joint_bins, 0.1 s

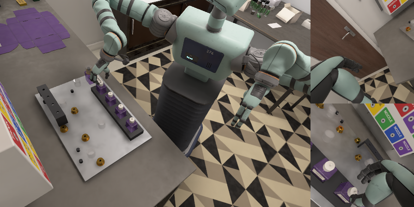R joints 86 101 -77 137 94 -92 111, 419 -337 124, -17 -4 -98, 91 -39 -14, 34, tips 12 16 104, 20 62 105, 5 62 106. L joints 98 92 -45 134 127 -110 104, 413 227 311, 0 0 -100, -100 0 0, 81, tips 13 10 103, 18 -89 104, 3 -90 105. Torso joints 184. Base. Camera 905 119 784, -60 -22 -77, -49 86 14

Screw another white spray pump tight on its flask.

125 131 131 128 125 146 95 109 128 128 128 128 128 128 128 128 128 128 128 128 128 128 128 128 255 128 128 128 128 128 128 128 128 128 128 128 128 128
